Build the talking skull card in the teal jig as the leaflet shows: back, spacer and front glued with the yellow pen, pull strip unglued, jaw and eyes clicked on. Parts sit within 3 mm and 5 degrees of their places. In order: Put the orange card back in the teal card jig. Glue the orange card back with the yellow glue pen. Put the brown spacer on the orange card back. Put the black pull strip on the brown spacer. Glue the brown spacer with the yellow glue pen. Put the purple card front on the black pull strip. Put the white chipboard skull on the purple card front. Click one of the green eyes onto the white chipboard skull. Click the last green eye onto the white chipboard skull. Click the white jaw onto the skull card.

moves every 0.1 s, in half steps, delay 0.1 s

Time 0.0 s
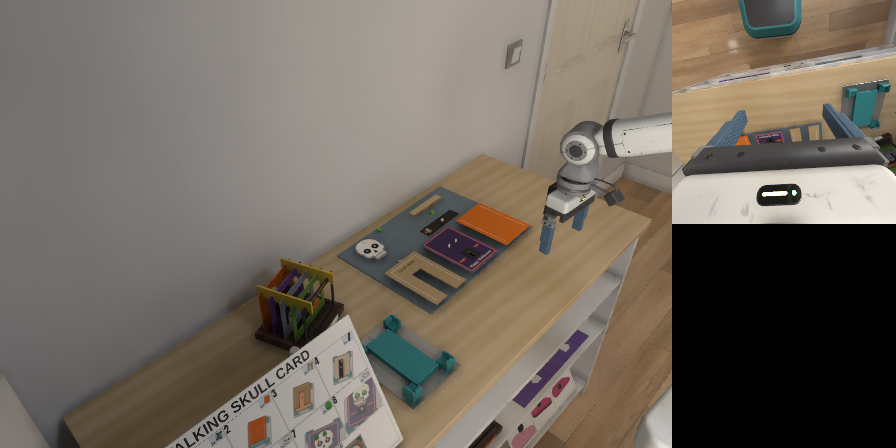C536 R609689482500600500422500437110e675599425

hold
R502502504501498501500
R503506511506494503500
R506514525516486507500
R511522541523480511500
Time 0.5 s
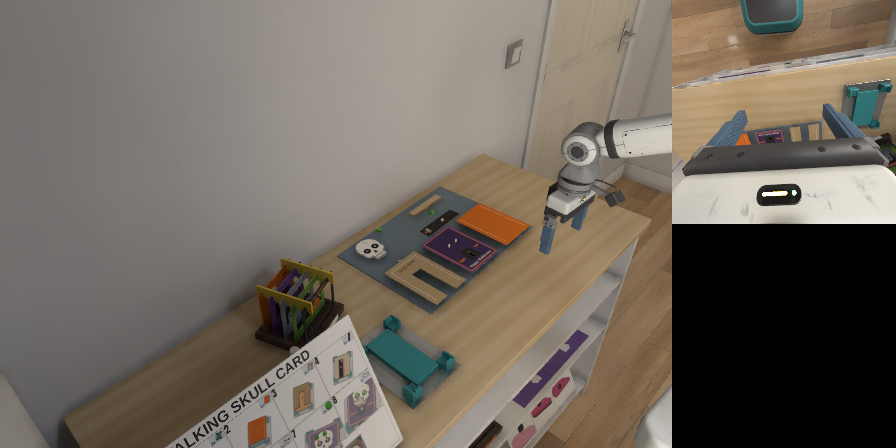C536 R610690484499600503424501435110e675599425

R516530556530472512500
R518536569536464512500
R518538574538460509500
R519540576540460507500
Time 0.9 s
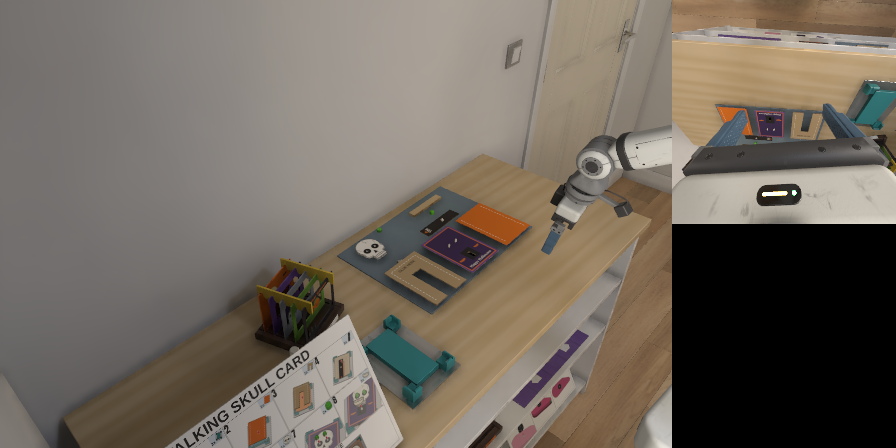C536 R613697497487596523440511421110e678598423

R519540576540462504500
R518540577540462502500
R518540577540462499500
R519540576540462499500
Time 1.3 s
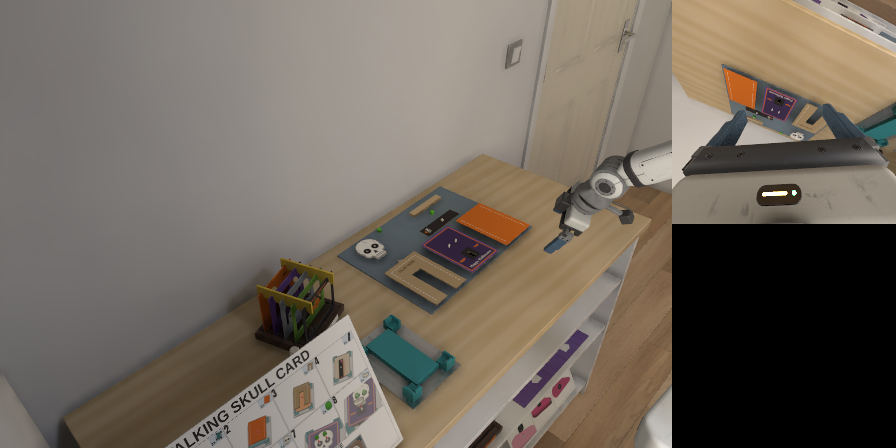C536 R617706513475587544464533413110e677599427

R519540576537464499500
R521540577537466499500
R522540579538466497500
R522540579538466497500
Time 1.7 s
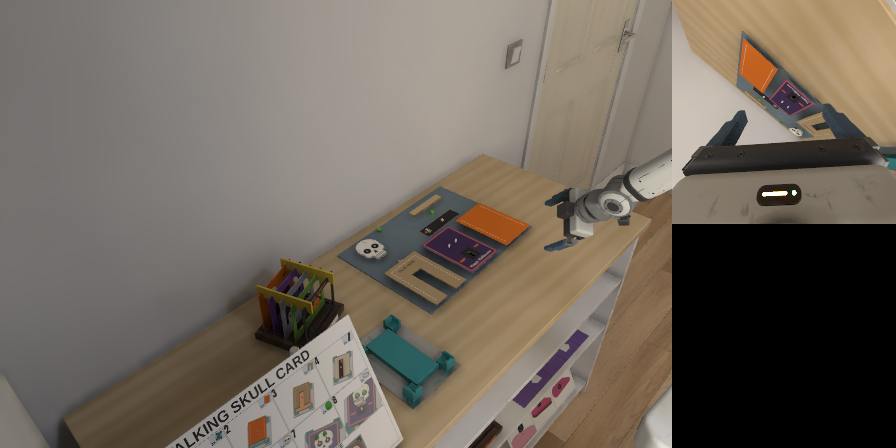C536 R620715528463573557487556419110e672601439

R521540577540468499500
R521542577540470499500
R521542577541474500500
R519542576542474502500
